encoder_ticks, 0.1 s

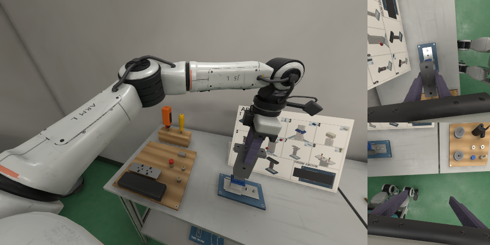R joints -8 115 31 111 -58 100 -148, 344 -375 271, 0 0 -100, 0 -100 0, 128. L joints 108 7 -97 69 -72 92 -17, 504 2 188, 1 1 -100, -98 -19 -1, 32. Torso joints 317. Base. Head 30 32. Camera 148 44 498, 74 42 -53, 49 -87 0
1961,3358,2395,3312,1383,3182,368,128,3282,2123,948,2838,1230,3099,1859,32,317,0,0,2048,2385,2411

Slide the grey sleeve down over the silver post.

1962,3357,2395,3312,1383,3182,369,128,3261,2129,937,2860,1215,3073,1870,0,317,0,0,2048,2383,2412
